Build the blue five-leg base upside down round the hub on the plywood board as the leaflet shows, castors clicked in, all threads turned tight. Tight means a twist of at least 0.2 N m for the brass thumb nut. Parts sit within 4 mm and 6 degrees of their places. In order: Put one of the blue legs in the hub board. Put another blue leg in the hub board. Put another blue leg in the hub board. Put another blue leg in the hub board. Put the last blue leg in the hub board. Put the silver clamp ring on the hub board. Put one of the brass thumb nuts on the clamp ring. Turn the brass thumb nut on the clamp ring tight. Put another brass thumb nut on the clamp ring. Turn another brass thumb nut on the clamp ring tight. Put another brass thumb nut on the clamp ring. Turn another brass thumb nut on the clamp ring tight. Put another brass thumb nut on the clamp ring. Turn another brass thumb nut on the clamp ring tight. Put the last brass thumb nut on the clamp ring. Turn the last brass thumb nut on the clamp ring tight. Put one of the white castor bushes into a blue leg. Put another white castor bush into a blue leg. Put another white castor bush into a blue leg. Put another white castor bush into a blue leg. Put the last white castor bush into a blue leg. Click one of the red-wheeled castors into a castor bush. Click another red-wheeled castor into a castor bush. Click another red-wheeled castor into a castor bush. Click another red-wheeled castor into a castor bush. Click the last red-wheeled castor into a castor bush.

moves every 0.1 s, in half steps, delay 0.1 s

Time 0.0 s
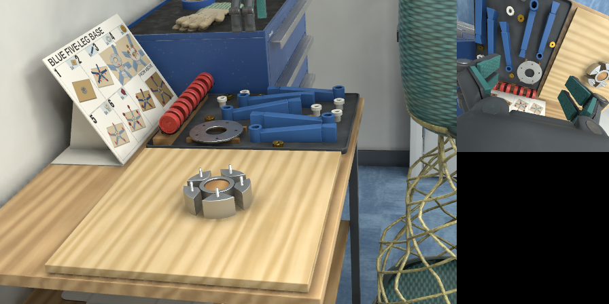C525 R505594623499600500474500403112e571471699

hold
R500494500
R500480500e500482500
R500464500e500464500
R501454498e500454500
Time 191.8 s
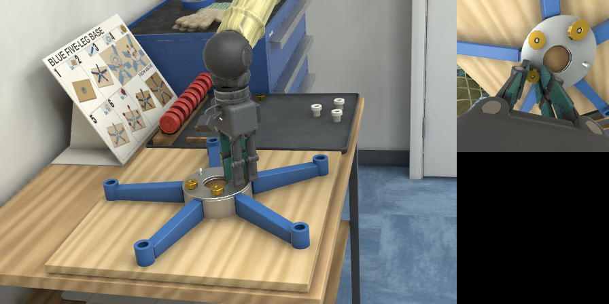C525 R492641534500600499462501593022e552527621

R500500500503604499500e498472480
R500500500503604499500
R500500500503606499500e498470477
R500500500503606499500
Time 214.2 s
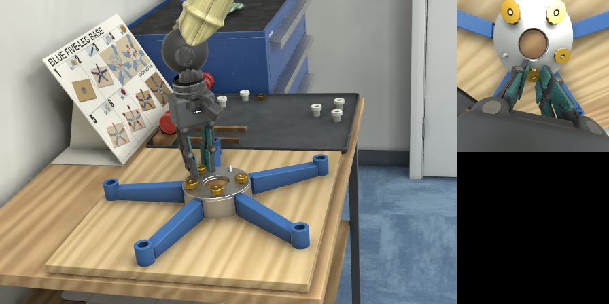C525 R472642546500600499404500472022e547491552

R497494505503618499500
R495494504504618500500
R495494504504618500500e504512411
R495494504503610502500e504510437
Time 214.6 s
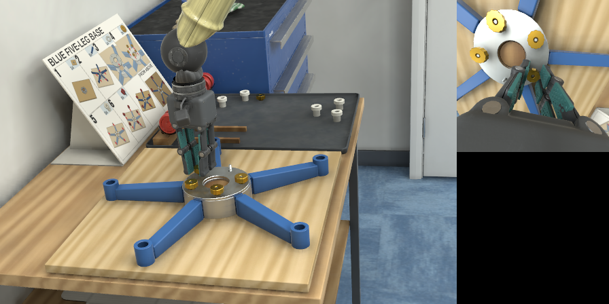C525 R472642546501600499417501556022e547492534

R496494507503600502500e504504467
R496494507503586502500e503500488
R496494507502552501500e501498498
R496494507502520501500e503498499
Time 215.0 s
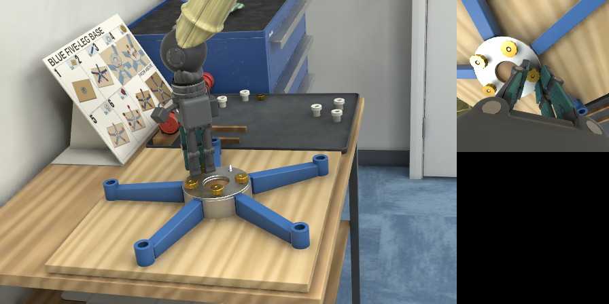C525 R472642546501600499472501596022e547493527

hold
hold
R500500500500500500500
hold
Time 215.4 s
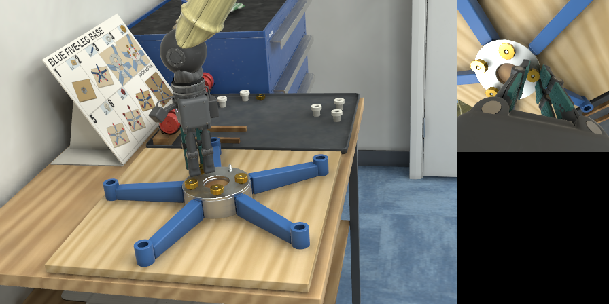C525 R472642546501600499477501597022e547493527

hold
hold
R500500500500500500500
hold
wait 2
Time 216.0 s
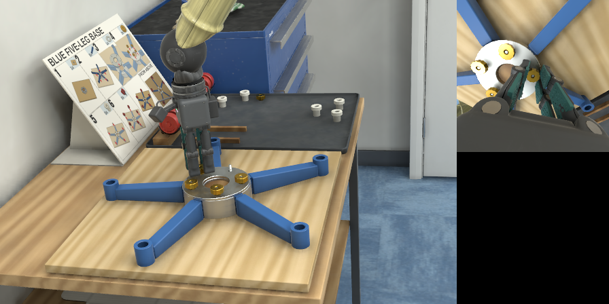C525 R472642546501600499478501597022e547493527

R500500500500498500510
R500500500500498500509
hold
hold
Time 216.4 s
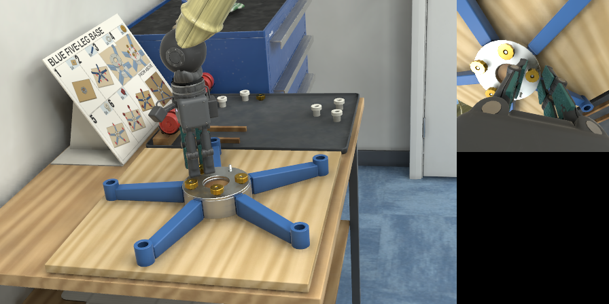C525 R472642546501600499477501597032e547493527

hold
R500498500502466501500
R498496503502418501500
R497496505500390500500
R498498503500384500500e498488589
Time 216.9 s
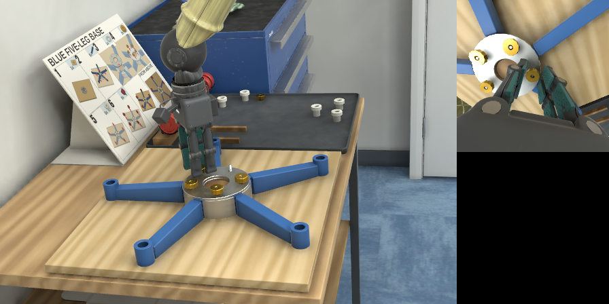C525 R472641546501600501450500587032e547492531

R500500500500382500500
R501500498498382499500
R501500498498382499500
R500500500498384499500
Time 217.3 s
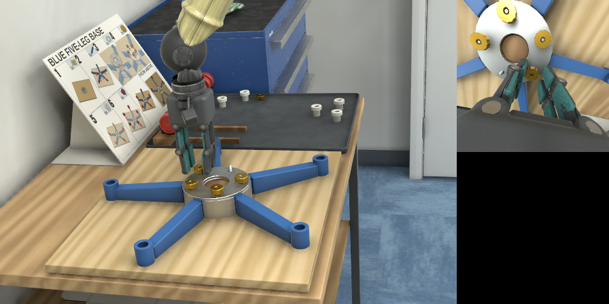C525 R472641547500600501401500516032e547491549

R501500498500384500500e499512587
R501500498500382500500
R501500498498382499500
R500500500498384499500
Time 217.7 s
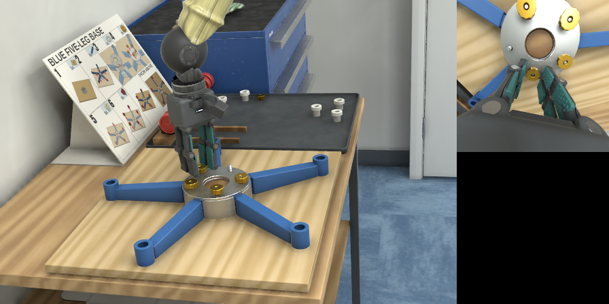C525 R472641547500600500425500434032e547493568

R500500500500384500500
R501502498500382500500e501534581
R501502498498382499500
R500500500498382499500
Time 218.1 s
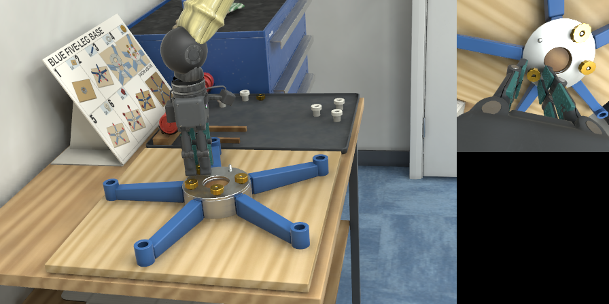C525 R472641547500600500504500400032e548499585

R501500498500384500500
R502500497500384500500e503544563
R501500498498384499500
R502502501498386499500
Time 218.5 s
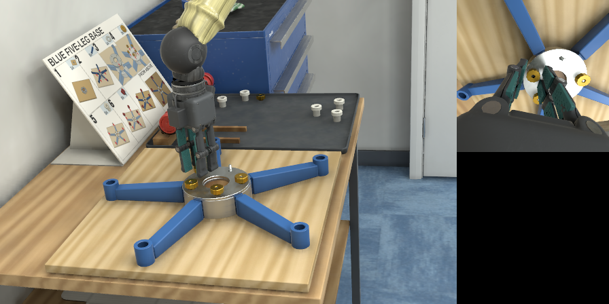C525 R472641546500600500579500439032e548508599

R500502500497388501500e502542546
R500500496499390502500
R501500498500392500500e503538537
R501500498500394500500
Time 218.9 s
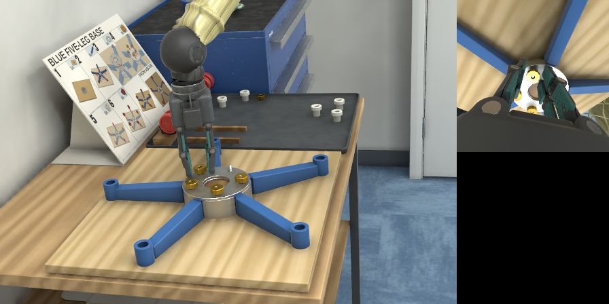C525 R472641547500600500598500519032e549516609

R500502500498394499500
R501500498498394499500e503534528
R501500498500392500500
R501500498499392502500e503532525
